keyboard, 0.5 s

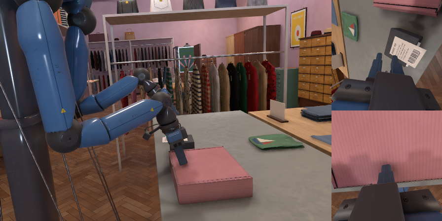R 37 350 850, 28 96 3, 14 -1 -99, 0. L 20 238 1116, 58 81 4, -81 58 -6, 24. Base. Camera 430, -1 19 98, 100 7 0

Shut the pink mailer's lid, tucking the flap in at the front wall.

R> f1 L> f1 k1 q1 l1
